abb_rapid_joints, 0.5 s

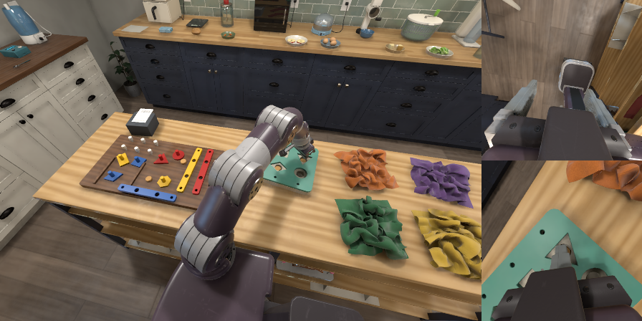R joints 114 48 23 65 -28 21 46, -216 -710 62, -33 -31 -89, -69 73 0, 0. L joints 10 0 15 129 0 36 -10, 315 231 187, 0 0 -100, 0 -100 0, 94. Torso joints 722. Base. Head -78 51. Camera -45 -76 752, 13 -61 -78, -98 -21 0
T_ROB_R: MoveAbsJ [114.2,47.9,22.8,64.9,-27.9,21.4,46.4], vmax, fine, tool0;
T_ROB_R: g_MoveTo 0.0;
T_ROB_L: MoveAbsJ [9.7,-0.2,14.8,129.5,0.1,36.0,-9.8], vmax, fine, tool0;
T_ROB_L: g_MoveTo 94.0;
Set_torso [721.9];
Set_base [0.0,0.0,0.0];
Set_head [-78.1,51.3];

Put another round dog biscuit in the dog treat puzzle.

T_ROB_R: MoveAbsJ [114.2,48.5,24.4,64.2,-30.9,20.0,49.3], vmax, fine, tool0;
Set_base [0.3,0.0,0.0];
